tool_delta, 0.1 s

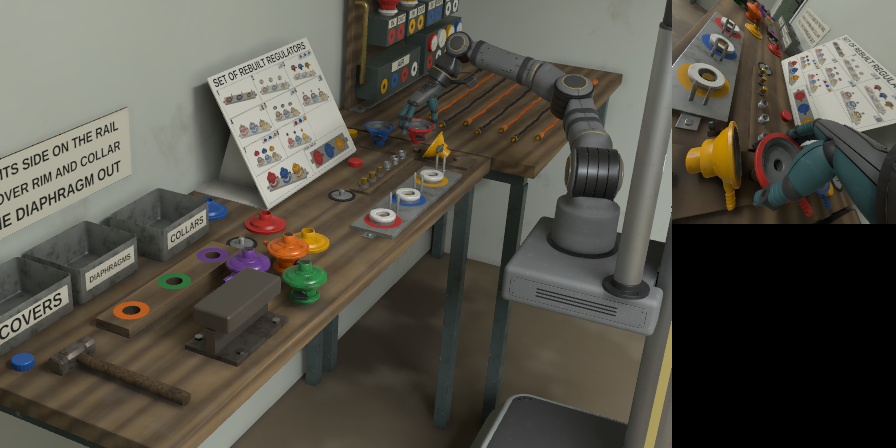R 234 778 2228, 0 100 0, -91 1 -41, 67, tips 13 1 105, 21 85 105, 5 76 105. Base. Camera 850, 2 42 91, 100 -4 0

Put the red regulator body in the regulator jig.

R502501449500500501485t501516500i499491502m500494500 B500500500
